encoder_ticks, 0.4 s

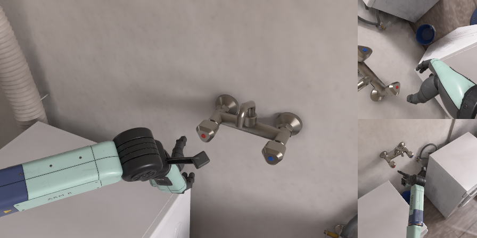R joints 69 -55 104 66 81 64 114, 156 753 1060, -20 95 -25, 25 -20 -95, 76, tips 15 1 125, 24 92 126, 6 92 125, -10 40 66, -21 39 59. Camera 456 178 1667, -38 70 -60, 88 48 0
2828,1421,3231,2800,2973,2780,3347,76,15,1,125,24,92,126,6,92,125,-10,40,66,-21,39,59

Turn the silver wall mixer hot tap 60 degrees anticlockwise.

2826,1404,3278,2823,3101,2649,3427,76,15,1,125,24,93,125,6,92,125,-10,41,66,-22,39,59
